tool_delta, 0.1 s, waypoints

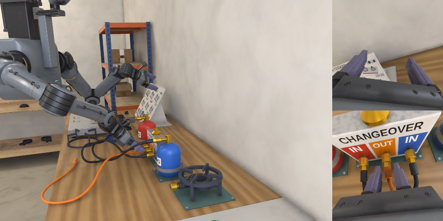R -142 466 1268, 67 71 22, 31 0 -95, 30. L -80 201 1740, 78 43 46, 13 60 -79, 94. Base. Camera 1344, -1 21 98, 100 3 0

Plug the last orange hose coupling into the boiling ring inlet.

R506501479500500500500 L500500500500500500500 B500500500
